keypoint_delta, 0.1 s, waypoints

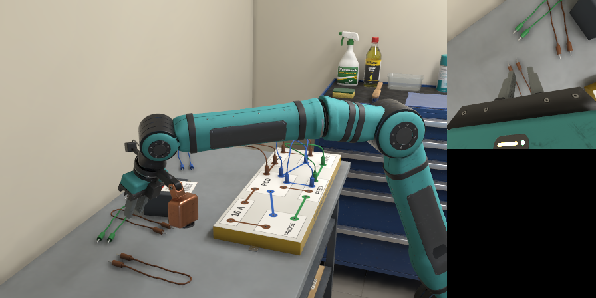R -225 565 1077, -34 91 22, 60 3 80, 26. Base. Camera 703, 0 35 94, 100 1 0

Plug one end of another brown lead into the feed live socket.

R496544491485493486470494495 B500500500
